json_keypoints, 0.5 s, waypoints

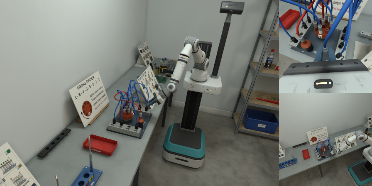R 638 -345 948, 26 -71 -66, -91 -40 7, 17. Base. Camera 1935 -61 1716, -86 -24 -45, -30 95 6
{"arm": {"points": [606.5, -260.5, 1027.2, 654.7, -337.8, 946.9, 620.6, -352.7, 949.4]}, "base": [0.0, 0.0, 0.000]}

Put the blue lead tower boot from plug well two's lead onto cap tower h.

{"arm": {"points": [657.9, -351.0, 1027.1, 681.9, -442.9, 953.0, 661.8, -445.9, 953.1]}}
